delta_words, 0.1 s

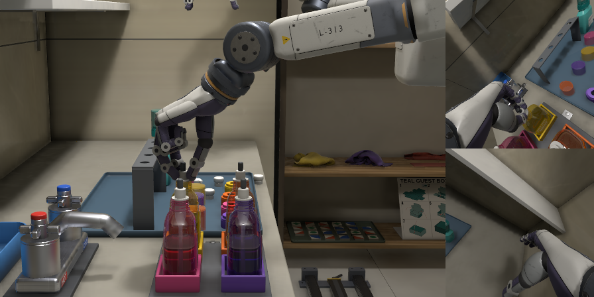R -28 -16 1771, 0 100 0, -99 0 17, 96, tips 15 -12 123, 21 106 124, 4 106 125, -13 107 122, -28 104 102. L -59 235 1030, -6 100 2, 92 6 -38, 6, tips 15 -35 124, 24 -55 126, 6 -57 125, -10 -43 56, -22 -41 51. Base. Camera 377, 0 19 98, 100 0 0

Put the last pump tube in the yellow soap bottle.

R right 0t500500500 L down 1 tipaway 0 close 6t501496499i499502499m500502499r500500500l501500500 B500500500
